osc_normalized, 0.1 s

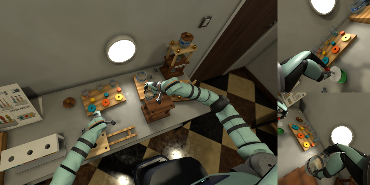R 556 -27 302, 0 0 -100, 94 34 0, 50, tips 13 9 105, 20 72 106, 6 71 105. L 551 297 163, 0 0 -100, -100 -9 0, 3, tips 13 -27 104, 13 -49 105, 5 -37 55. Base. Camera 245 218 965, 44 -24 -87, -36 -93 7

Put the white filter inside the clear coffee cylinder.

[0.002, -0.002, -0.001, 0.000, 0.000, 0.000, 0.13, 0.000, 0.000, 0.000, 0.000, 0.000, 0.000, 0.000, 0.000, 0.000, 0.000, 0.000, 0.000, 0.000, 0.000, 0.000, 1.00, 0.000, 0.000, 0.000, 0.000, 0.000, 0.000, 0.000, 0.000, 0.000, -0.055, -0.122, 0.000]
